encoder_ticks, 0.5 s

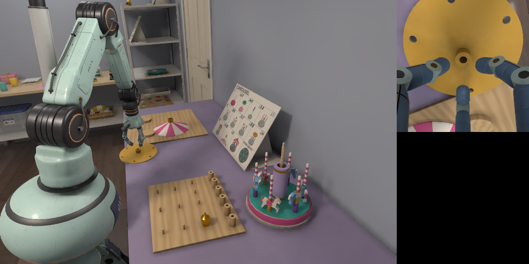R joints -64 37 117 -10 22 -49, 178 408 67, -1 5 -100, -52 85 5, 36, tips 0 -26 147, 22 13 147, -22 13 147. Torso joints 304. Base. Camera 198 -738 616, 22 88 -42, 96 -27 -5
1325,2465,3379,1938,2294,1491,36,0,-26,147,22,13,147,-22,13,147,304,0,0,2048

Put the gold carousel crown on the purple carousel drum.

1327,2524,3375,1901,2235,1520,36,0,-27,147,22,13,147,-23,14,147,304,0,0,2048
